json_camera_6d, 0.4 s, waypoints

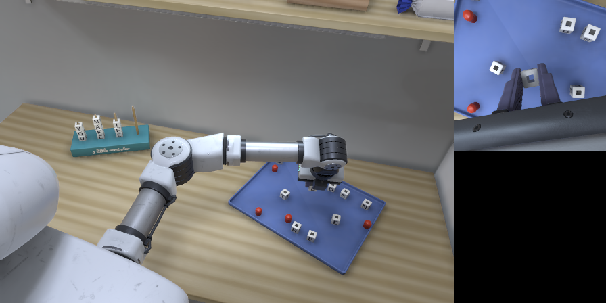R 246 91 1038, 3 39 92, 99 8 -7, 21. Base. Camera 867, 2 -73 -68
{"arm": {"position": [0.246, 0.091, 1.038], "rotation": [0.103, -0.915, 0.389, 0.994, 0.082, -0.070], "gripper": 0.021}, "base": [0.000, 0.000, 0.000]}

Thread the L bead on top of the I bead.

{"arm": {"position": [0.148, 0.048, 1.057], "rotation": [0.062, -0.919, 0.389, 0.998, 0.054, -0.032], "gripper": 0.000}, "base": [0.000, 0.000, 0.000]}
